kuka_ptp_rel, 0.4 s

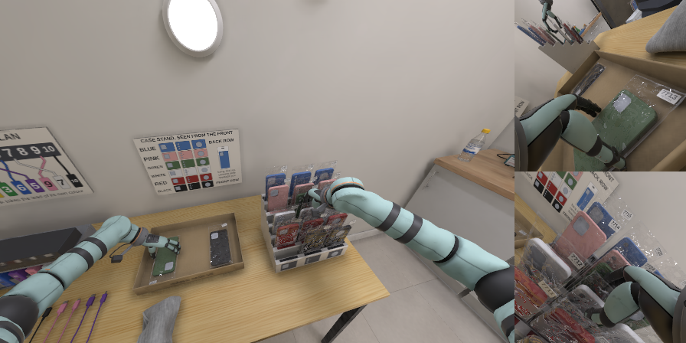R joints 54 47 -47 103 64 -80 66, 546 -131 221, 10 4 -99, 95 31 11, 23, tips 13 19 105, 20 59 106, 5 50 103. L joints 23 55 -25 62 125 -79 -65, 438 414 20, 0 -2 -100, -36 93 -2, 78, tips 12 5 105, 18 -85 105, 3 -86 106. Torso joints 327. Base. Head 6 32. Camera 104 9 676, 82 9 -57, 11 -99 -1

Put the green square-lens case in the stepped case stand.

R: PTP_REL {A1 0.08, A2 -0.16, A3 -0.07, A4 -0.39, A5 -0.01, A6 0.16, A7 -0.22}
R: GRIP(63.7)
R: SET_thumb({thumb_x 0.1, thumb_y -8.4, thumb_z -1.4})
R: SET_index({index_x 0.7, index_y 4.0, index_z 0.0})
R: SET_middle({middle_x -0.3, middle_y 19.3, middle_z -3.5})
L: PTP_REL {A1 0.29, A2 -0.22, A3 -0.08, A4 -0.56, A5 0.03, A6 -0.18, A7 -0.16}
L: GRIP(61.7)
L: SET_thumb({thumb_x 0.5, thumb_y -4.5, thumb_z 1.0})
L: SET_index({index_x 0.1, index_y 2.9, index_z 1.1})
L: SET_middle({middle_x -0.4, middle_y 2.1, middle_z 0.6})
